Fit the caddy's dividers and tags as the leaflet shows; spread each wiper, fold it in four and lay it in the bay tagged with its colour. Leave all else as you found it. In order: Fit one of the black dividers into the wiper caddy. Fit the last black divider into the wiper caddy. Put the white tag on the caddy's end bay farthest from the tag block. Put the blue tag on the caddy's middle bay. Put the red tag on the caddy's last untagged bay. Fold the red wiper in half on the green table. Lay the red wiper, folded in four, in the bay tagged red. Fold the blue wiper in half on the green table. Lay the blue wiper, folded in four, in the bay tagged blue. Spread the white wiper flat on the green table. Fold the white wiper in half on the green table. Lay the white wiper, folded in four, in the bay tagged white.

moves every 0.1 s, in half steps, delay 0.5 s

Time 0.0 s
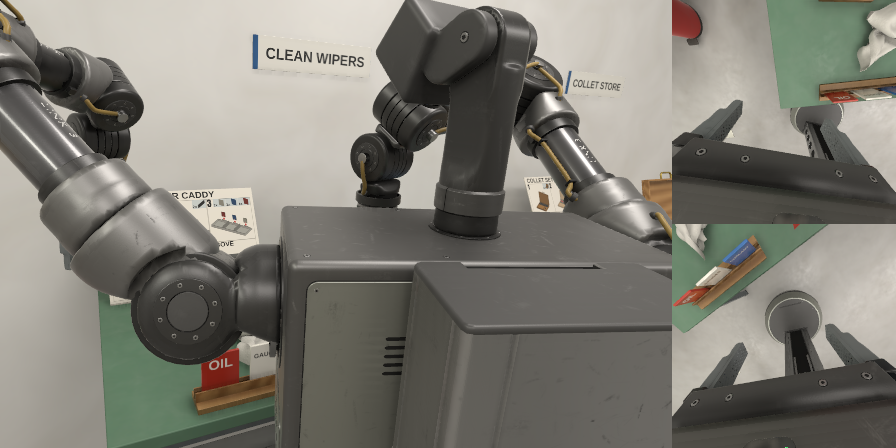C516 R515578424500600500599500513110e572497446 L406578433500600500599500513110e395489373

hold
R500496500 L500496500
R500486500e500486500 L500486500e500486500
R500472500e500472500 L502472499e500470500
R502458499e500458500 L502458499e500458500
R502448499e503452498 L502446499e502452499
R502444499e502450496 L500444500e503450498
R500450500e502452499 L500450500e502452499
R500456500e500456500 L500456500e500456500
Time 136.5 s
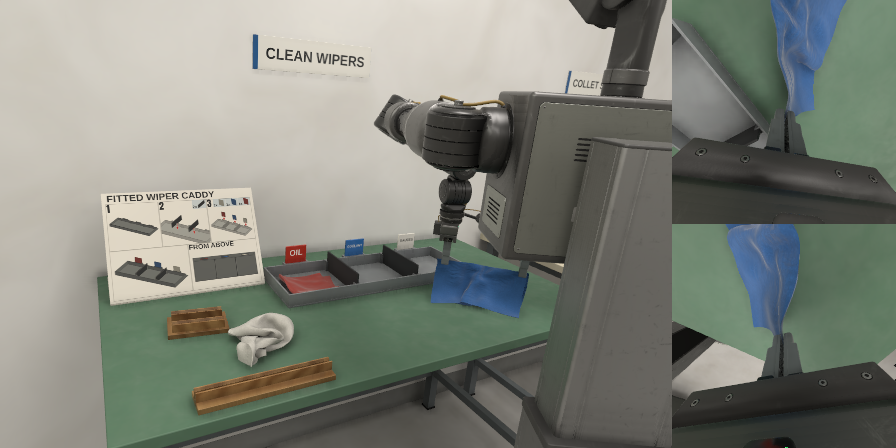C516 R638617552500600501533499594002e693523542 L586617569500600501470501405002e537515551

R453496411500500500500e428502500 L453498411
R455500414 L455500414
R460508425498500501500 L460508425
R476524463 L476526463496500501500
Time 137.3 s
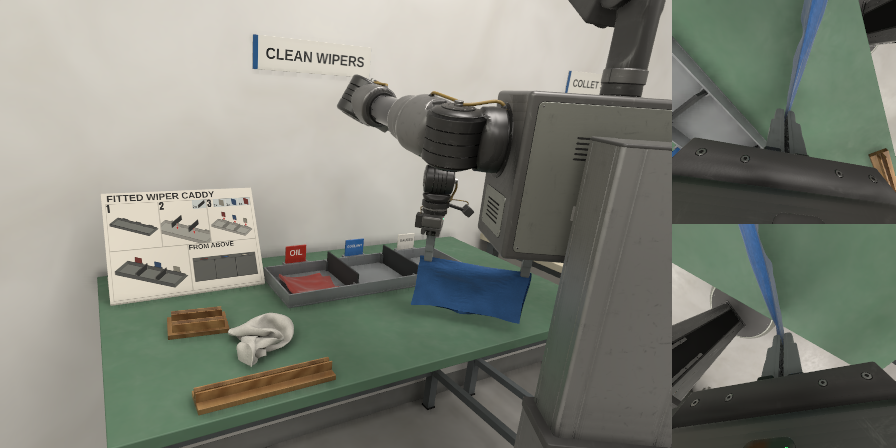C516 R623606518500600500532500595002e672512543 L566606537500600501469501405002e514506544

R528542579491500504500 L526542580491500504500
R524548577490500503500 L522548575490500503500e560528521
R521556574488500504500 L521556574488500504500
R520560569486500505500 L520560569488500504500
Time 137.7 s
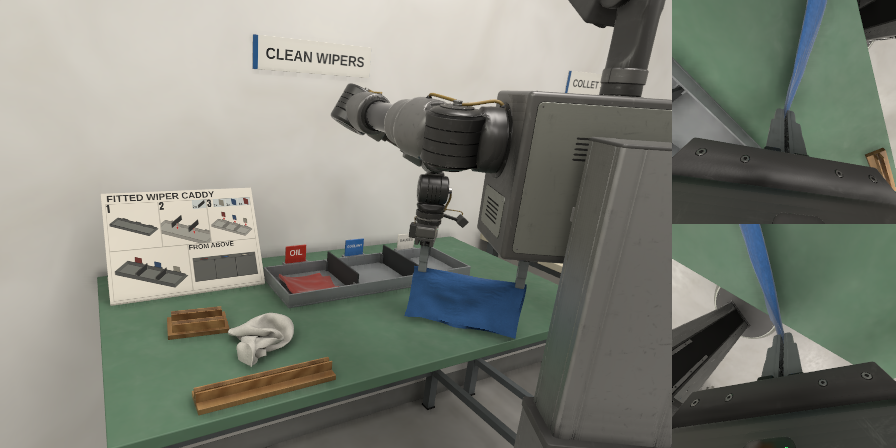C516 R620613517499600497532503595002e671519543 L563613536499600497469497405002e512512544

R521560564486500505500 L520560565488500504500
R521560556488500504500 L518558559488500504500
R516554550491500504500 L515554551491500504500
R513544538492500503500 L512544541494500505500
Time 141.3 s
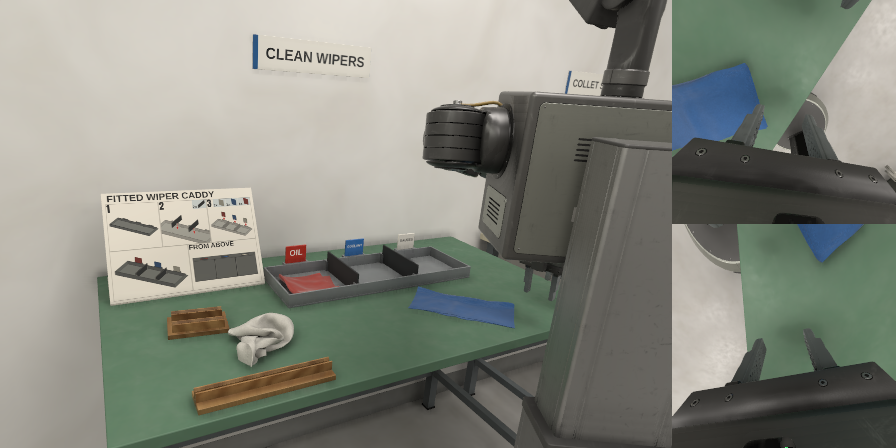C516 R666624554497600497431500572053e713516537 L641623530507599507569500428054e583535544

R493500500 B500500555
R493500500500498497500 B500500563
L497500500 B500500569
B500500571
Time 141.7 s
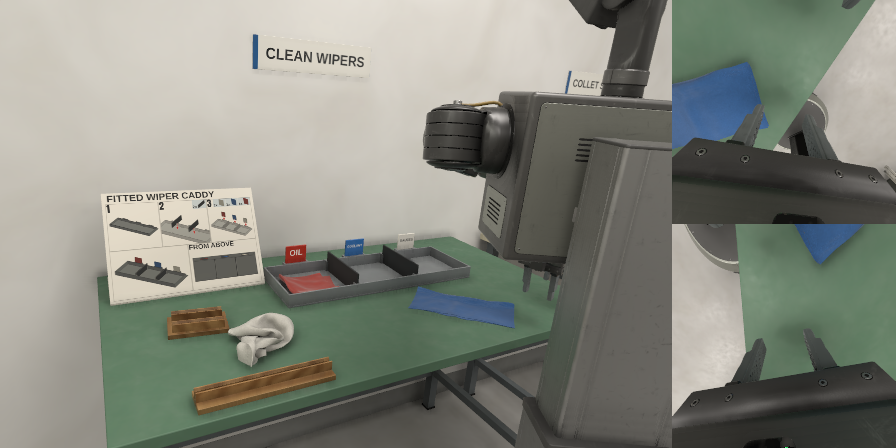C516 R664624555497600497430499571053e711516539 L640623531507600507570500429054e581535544

R500498500 B500500569
B500500563
B500500555
B500500545
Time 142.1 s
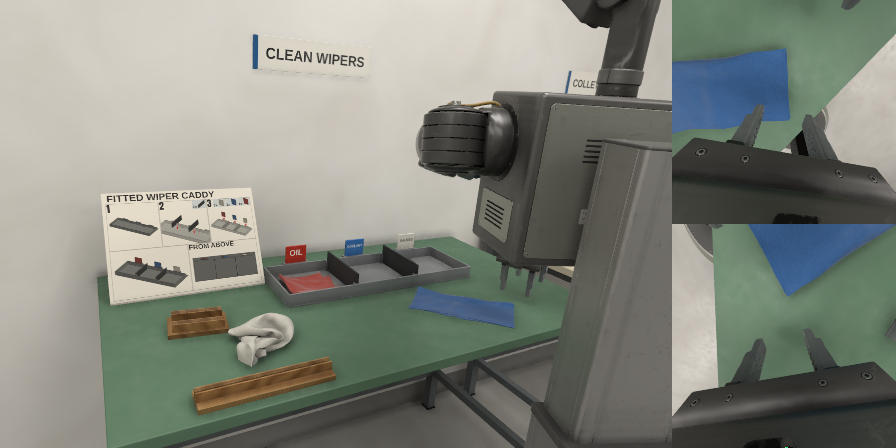C516 R644624561498600497419500559053e693517553 L624623534506600508581500441054e564535537

B500500530
R504500499 L504500499 B500500515
hold
R506500501
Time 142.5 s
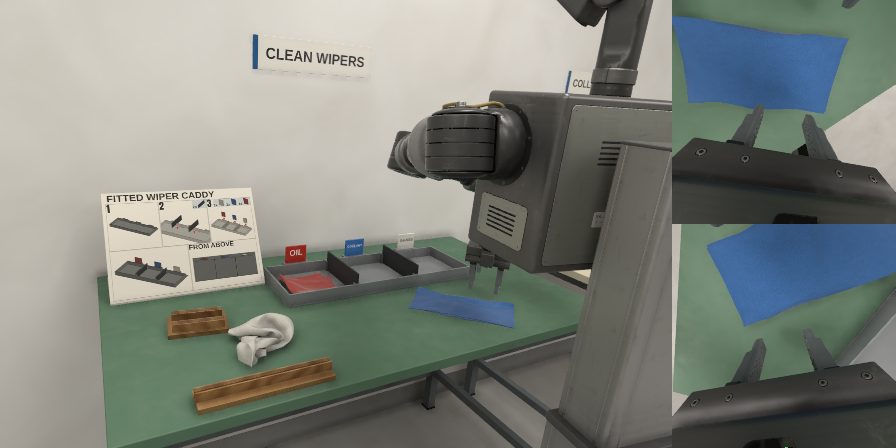C516 R617624565499600497409500541053e666516567 L603623534504599509591500459054e543535525

hold
hold
R497500500500502500500
hold
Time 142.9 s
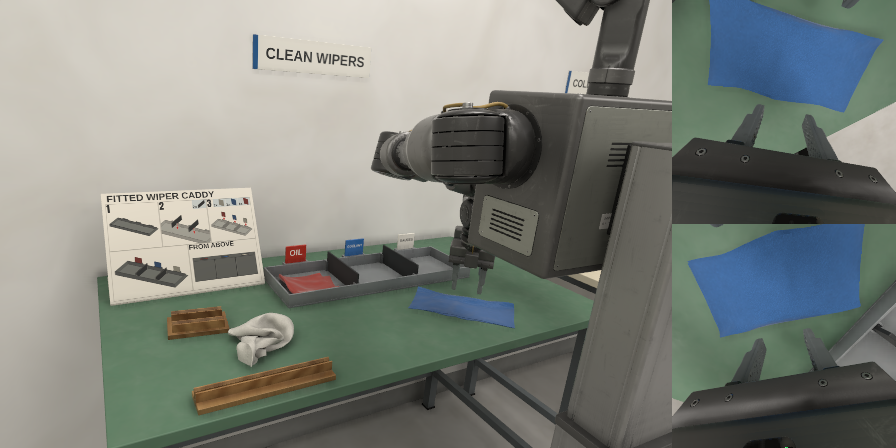C516 R603624564499600497405500531053e653516572 L593623532503599510595500468054e535535517

hold
R500504500500500500504 L501504502500500500520
R497522500502500499500 L500522507503500500500
R494544499504500499500e493544497 L498542514506500498500
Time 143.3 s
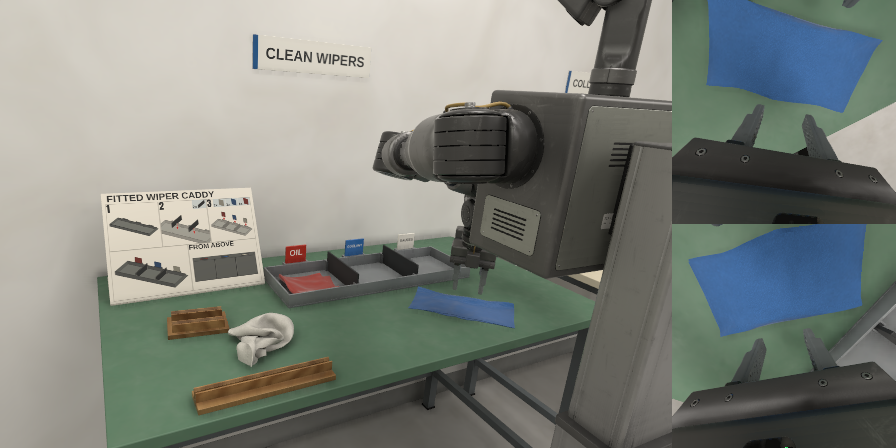C516 R604624565499600497405500531053e653516572 L594623532503599509595500468054e535535517

R492562499504500499500e489566495 L498562521508500497500
R493572500504500499500 L498570524508500497500
R494568499 L500568517506500498500
R497558500 L499558508
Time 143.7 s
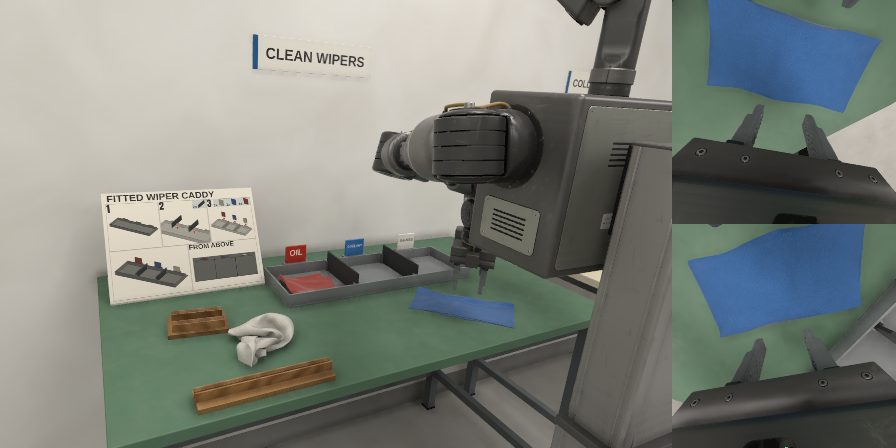C516 R604624565499600497405500532053e653517572 L594624532503599510595500468054e535535517

R499540498 L500542503
R499526498 L500526500
R502512499 L502512499
R502506499
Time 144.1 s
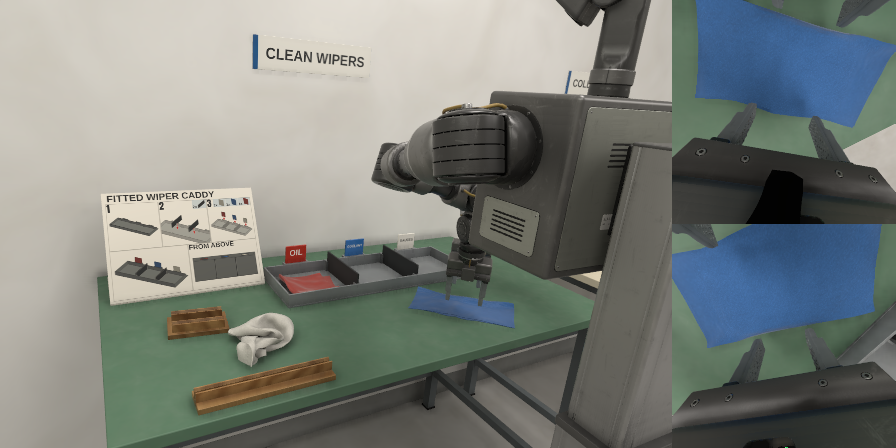C516 R603635565500600499405500532057e651528571 L594635536505599514595500468074e535543515

hold
R501506502500500500490 L500508500500500500490
R501506502500500500490 L500508500500500500490
R501506502500500500490 L500508500500500500490
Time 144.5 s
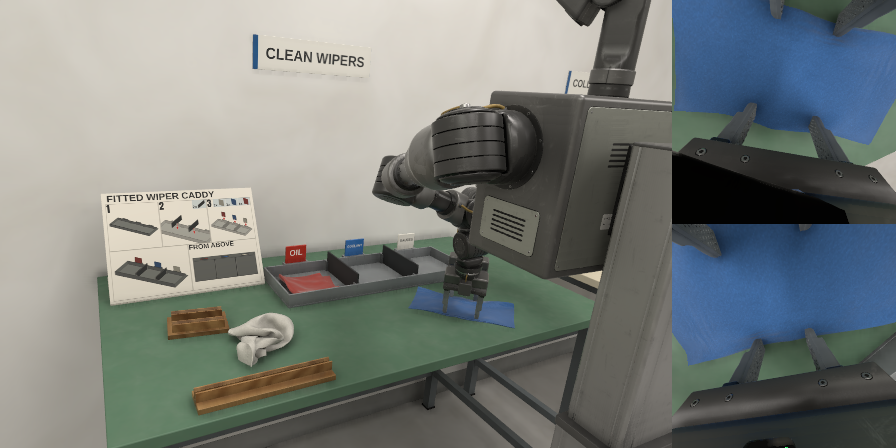C516 R602644564500600500405500532057e649535569 L593644537505599515595500468074e536549514

R501506502500500500490
R501506502500500500490 L498508501500500500490
R501506502500500500490 L498508501500500500490
R501506502500500500490 L498508501498500501490
R501506502500500500490 L498508501498500501490
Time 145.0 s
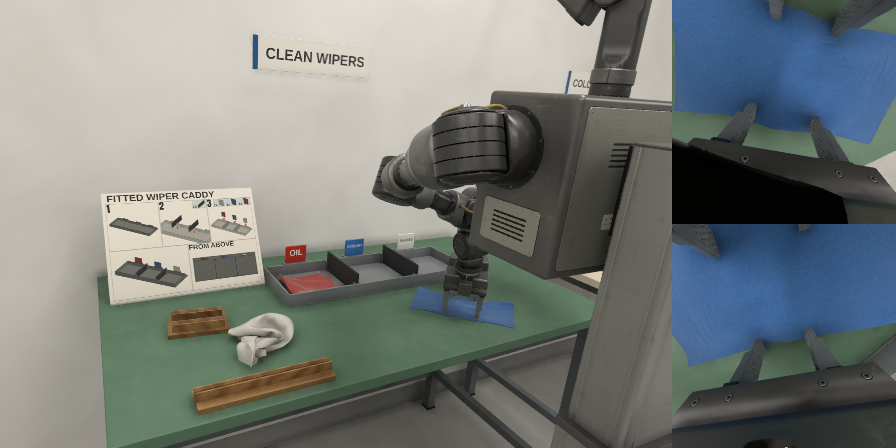C516 R602644564500600500405500532050e649535569 L594644537505599516595500468074e536549514

R501506502500500500490 L498508501500500500490
R501506502500500500490 L497508500500500500490
R501506502500500500490 L497508500500500500490
R501506502500500500490 L498508501500500500490
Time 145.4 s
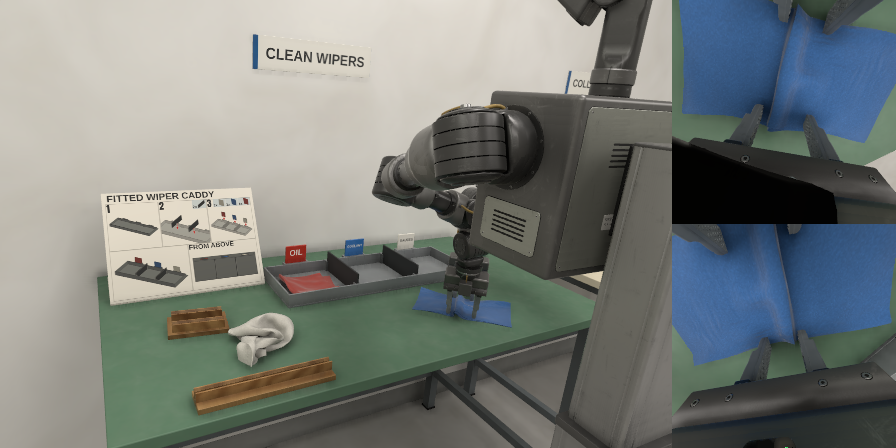C516 R602644564500600500405500532038e649535569 L594644537505599516595500468055e536549514

R503506500500500500494 L498508501500500500490
R503506500500500500494 L498510501498500501490
R503506500500500500495 L497510500498500501490
R503506500499500498495 L497508500500500500490
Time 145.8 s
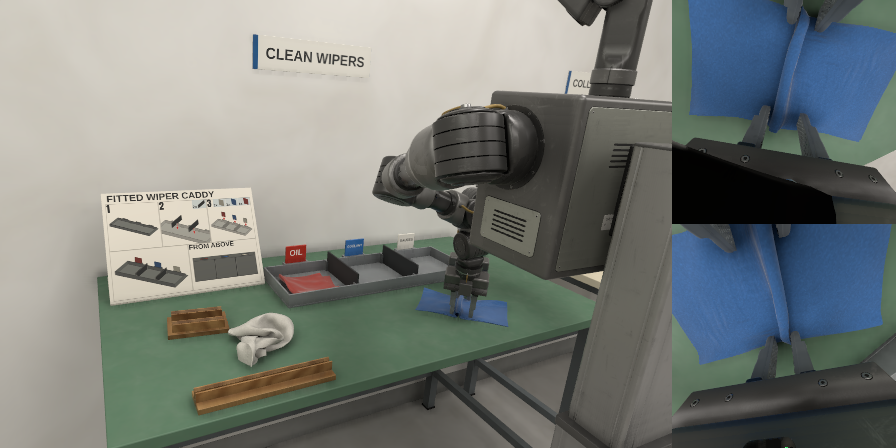C516 R602644564500600500405500532020e649535569 L594644537505599516595500468037e536549514

L497508500500500500491
R502506503 L497510500500500500494
R502506503502500499500 L497510500498500501495
L497508500498500501494
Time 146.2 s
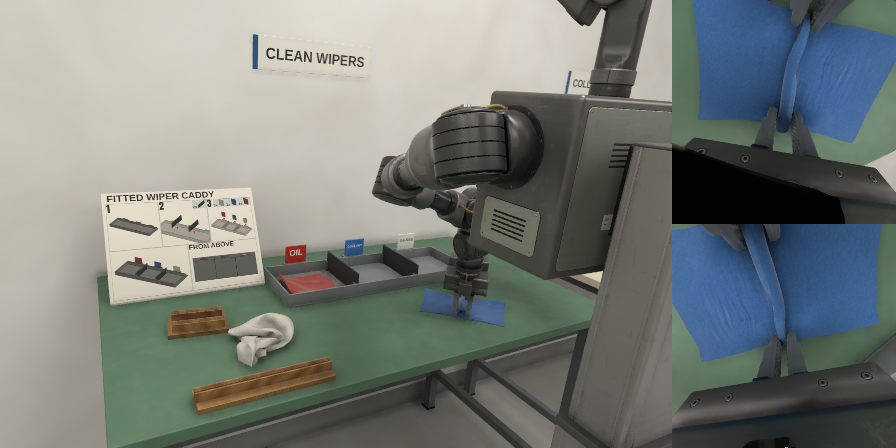C516 R602644564499600500405499532010e649535569 L594644537505599516595500468019e536549514

R502506503502500499490
hold
R502506503500500500500
L498510501500500500490
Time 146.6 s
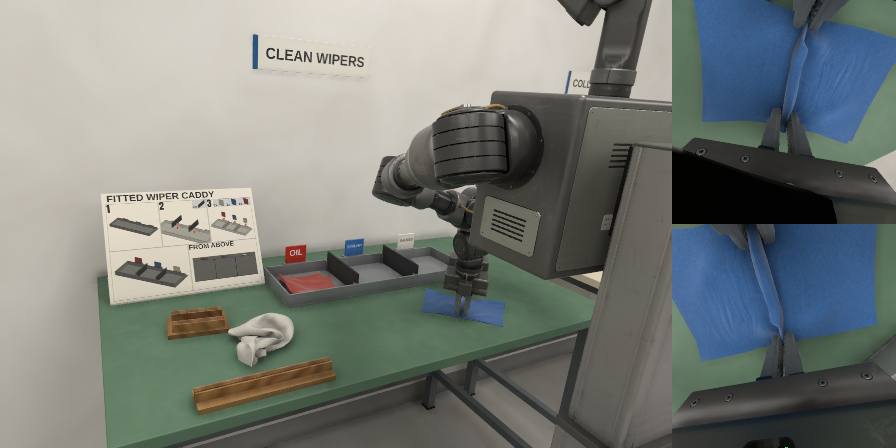C516 R602644564500600499405500532004e649535569 L594644537506599516595500468011e536549513

hold
hold
L498508501
R502496503 L498498501e502492503
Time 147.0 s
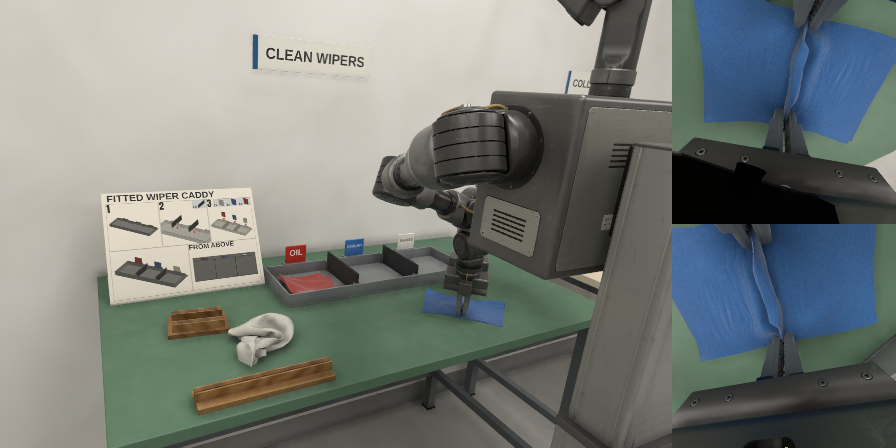C516 R602644564500600500405500532004e649535569 L594644537505599516595500468005e536549514

R502486503 L498488501
R502476503 L500478500
R502474499 L500474497
R500480497 L500482497
R500492500 L499492498
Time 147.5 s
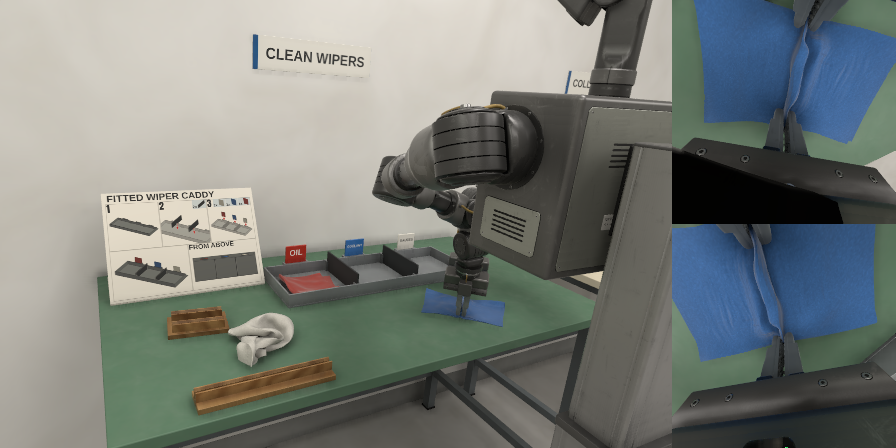C516 R602644564499600500405500532004e649535569 L594644537505599516595500468004e536549514

hold
hold
hold
hold
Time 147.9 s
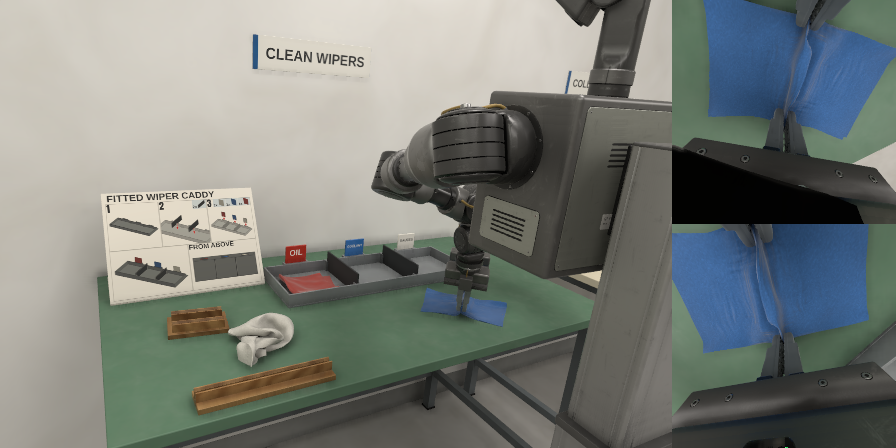C516 R603640564500600500405500532004e650532570 L594640538505599516595500468004e536546514

R497484500500502500500 L498486497498500501500
R496466501500506500500 L494468499497502502500
R492440503497506500500 L490442503494504502500
R491422504494506502500e507442507 L484422505494506502500
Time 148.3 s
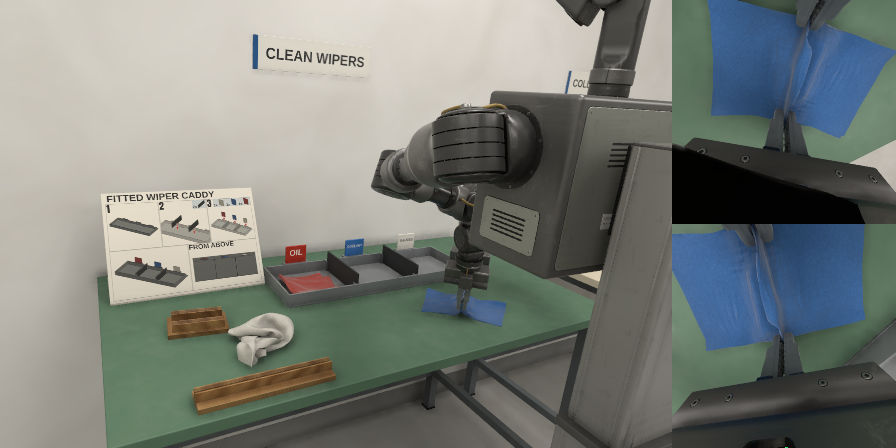C516 R603640565500600500405500532004e650531570 L593639538505599516595500468004e535546515

R485406506494510505500 L473406507494510505500e479420512
R477404506495514506500 L463404510495514506500e482396513
R465408510499522508500 L446410517497522510500e479394508
R452416515501530512500 L426418527499528513500
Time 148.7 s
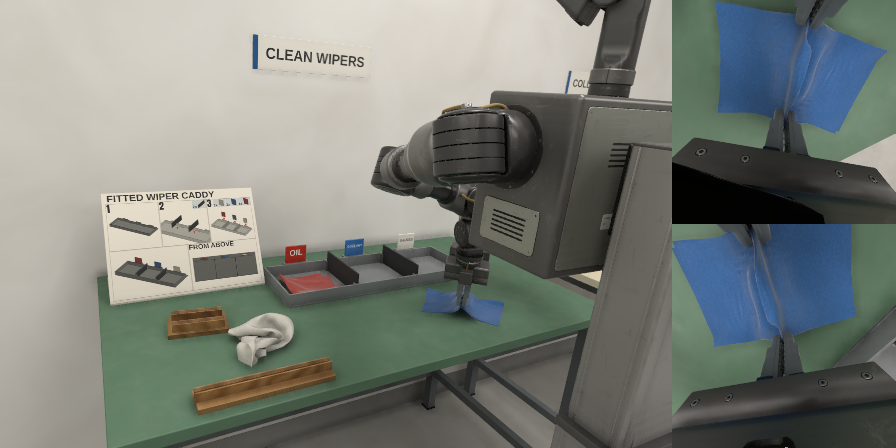C516 R602635564500600499406500534004e650529571 L593635538505599514594500467004e535544515

R439434517505536516500 L404436535503536518500
R426450521509542519500 L388450544510542520500
R417466525514546519500 L382466551512546521500
R415476529517546520500 L380476560517546520500
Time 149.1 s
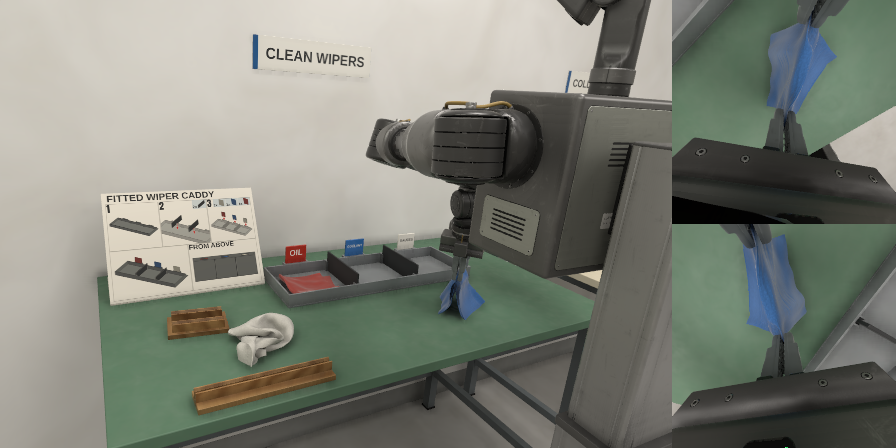C516 R598617566496600496409498541004e653517572 L587616540503599511591502459004e531528518

R414484538521542519500 L383484567519542519500
R417490545523536518500 L392490573520536518500
R421498558522530516500 L403496580523528518500
R424502570523522515500e445514483 L413502588525522517500
